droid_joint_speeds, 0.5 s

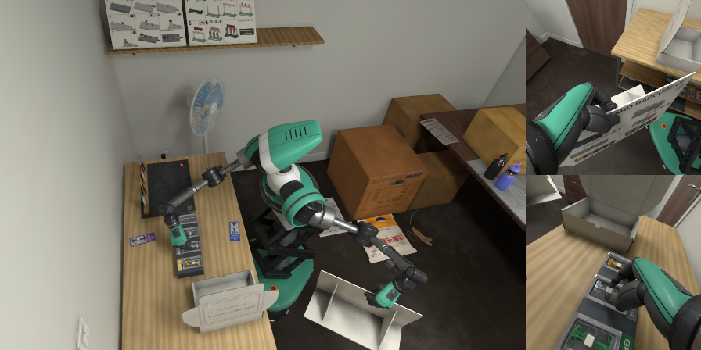R joints 65 13 -45 62 83 -87 -36, 535 5 68, -36 7 -93, 22 98 0, 3, tips 16 33 125, 17 57 125, 6 45 63, -11 43 56, -22 42 51. L joints -60 33 111 82 102 -114 -15, -16 625 228, 4 -56 -83, -83 -47 28, 0, tips 15 -40 124, 21 -52 126, 4 -52 125, -13 -50 122, -27 -48 108. Torso joints 226. Base. Camera 752 961 1553, -37 -60 -71, -88 46 7

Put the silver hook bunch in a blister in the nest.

[0.00, 0.00, 0.00, 0.00, 0.00, 0.00, 0.00, 0.93, -0.003, -0.025, 0.005, -0.002, 0.021, 0.005, 0.000, 0.000, 0.000, 0.000, 0.000, 0.000, 0.000, 0.000, 0.000, 0.00, 0.00, 0.00, 0.00, 0.00, 0.00, 0.00, 1.00, 0.000, 0.000, 0.000, 0.000, 0.000, 0.000, 0.000, 0.000, 0.000, 0.000, 0.000, 0.000, 0.000, 0.000, 0.000, 0.000, 0.000, 0.000, 0.000]
